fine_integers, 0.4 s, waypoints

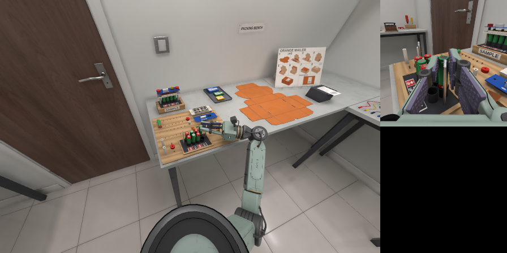R 684 -28 82, 12 99 0, 99 -12 1, 17. Base. Head 4 44. Camera 238 6 517, 72 5 -70, 7 -100 0
68396,-2842,8203,-12968,-11541,-13030,1729,0,0,0,745,7705

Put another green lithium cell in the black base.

68378,-2826,7203,-12963,-11544,-12964,951,2,6,0,724,7703
